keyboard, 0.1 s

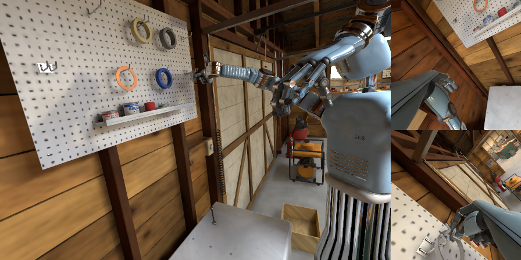R 17 -91 1199, -89 7 45, 45 5 89, 0, tips 16 82 126, 26 95 127, 7 94 127, -10 65 57, -22 62 51. L 248 64 423, 0 100 0, 98 0 20, 108, tips 16 -23 126, 25 -155 127, 6 -155 127, -11 -156 122, -28 -156 103. Camera 834, -2 21 98, 99 12 0

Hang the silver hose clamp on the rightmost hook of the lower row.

-
